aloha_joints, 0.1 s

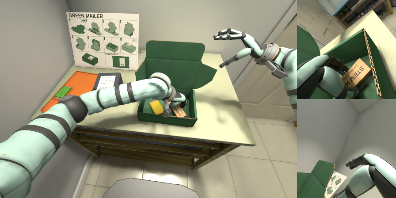R joints 45 48 -7 87 145 -64 -22, 572 -184 1088, 10 86 -49, 46 40 79, 81, tips 12 -11 103, 18 86 105, 3 89 105. L joints 67 26 -58 96 73 -75 38, 484 -72 850, 0 0 -100, -50 86 0, 37, tips 13 -15 104, 18 -65 105, 3 -65 105. Torso joints 213. Base. Head 7 43. Camera 159 8 1328, 60 9 -79, 12 -99 -2
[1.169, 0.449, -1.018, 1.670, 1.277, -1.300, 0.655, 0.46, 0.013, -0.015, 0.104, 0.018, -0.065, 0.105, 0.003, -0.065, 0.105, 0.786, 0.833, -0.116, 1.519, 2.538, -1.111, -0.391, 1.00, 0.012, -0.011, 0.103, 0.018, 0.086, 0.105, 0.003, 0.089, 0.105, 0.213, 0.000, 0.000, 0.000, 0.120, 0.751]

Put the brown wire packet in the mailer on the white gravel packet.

[1.170, 0.452, -1.017, 1.674, 1.280, -1.302, 0.656, 0.28, 0.013, -0.020, 0.104, 0.018, -0.062, 0.105, 0.003, -0.063, 0.105, 0.786, 0.833, -0.116, 1.519, 2.538, -1.111, -0.391, 1.00, 0.013, -0.011, 0.103, 0.018, 0.089, 0.104, 0.003, 0.089, 0.105, 0.213, 0.000, 0.000, 0.000, 0.120, 0.751]
